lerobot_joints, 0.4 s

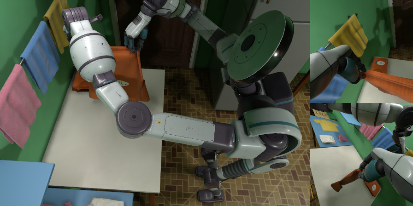R joints 104 64 -37 125 -88 92 -156, 575 -247 1230, 0 0 -100, 83 56 0, 0, tips 22 54 153, 30 74 154, 5 66 155. L joints 127 2 -71 61 79 -74 14, 853 -249 1228, 0 -1 -100, -70 71 -1, 0, tips 23 -41 153, 33 -58 154, 7 -54 151. Torso joints 416. Base. Camera 469 601 1963, 1 -59 -81, -100 -4 1
{"right_j1.pos": 104.0, "right_j2.pos": 63.9, "right_j3.pos": -37.2, "right_j4.pos": 124.8, "right_j5.pos": -88.2, "right_j6.pos": 92.1, "right_j7.pos": -156.1, "right_grip.pos": 0, "right_thumb_x.pos": 22.0, "right_thumb_y.pos": 53.9, "right_thumb_z.pos": 152.7, "right_index_x.pos": 30.4, "right_index_y.pos": 73.6, "right_index_z.pos": 154.0, "right_middle_x.pos": 5.2, "right_middle_y.pos": 65.8, "right_middle_z.pos": 154.7, "left_j1.pos": 126.8, "left_j2.pos": 1.8, "left_j3.pos": -70.8, "left_j4.pos": 61.0, "left_j5.pos": 78.7, "left_j6.pos": -74.1, "left_j7.pos": 14.3, "left_grip.pos": 0, "left_thumb_x.pos": 22.6, "left_thumb_y.pos": -41.0, "left_thumb_z.pos": 153.0, "left_index_x.pos": 32.5, "left_index_y.pos": -58.3, "left_index_z.pos": 153.6, "left_middle_x.pos": 6.5, "left_middle_y.pos": -54.4, "left_middle_z.pos": 151.0, "t1.pos": 416.3, "forward.pos": 0.0, "left.pos": 0.0, "turn_left.pos": 0.0}

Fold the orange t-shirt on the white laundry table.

{"right_j1.pos": 104.3, "right_j2.pos": 58.9, "right_j3.pos": -40.1, "right_j4.pos": 127.7, "right_j5.pos": -92.9, "right_j6.pos": 92.4, "right_j7.pos": -149.6, "right_grip.pos": 0, "right_thumb_x.pos": 24.7, "right_thumb_y.pos": 78.3, "right_thumb_z.pos": 141.9, "right_index_x.pos": 29.2, "right_index_y.pos": 58.5, "right_index_z.pos": 148.2, "right_middle_x.pos": 6.5, "right_middle_y.pos": 56.3, "right_middle_z.pos": 150.4, "left_j1.pos": 124.9, "left_j2.pos": 9.0, "left_j3.pos": -72.0, "left_j4.pos": 69.7, "left_j5.pos": 77.4, "left_j6.pos": -72.6, "left_j7.pos": 18.0, "left_grip.pos": 0, "left_thumb_x.pos": 24.6, "left_thumb_y.pos": -67.2, "left_thumb_z.pos": 142.9, "left_index_x.pos": 28.3, "left_index_y.pos": -43.0, "left_index_z.pos": 146.4, "left_middle_x.pos": 6.8, "left_middle_y.pos": -52.1, "left_middle_z.pos": 149.8, "t1.pos": 415.5, "forward.pos": 0.1, "left.pos": 0.1, "turn_left.pos": 0.0}
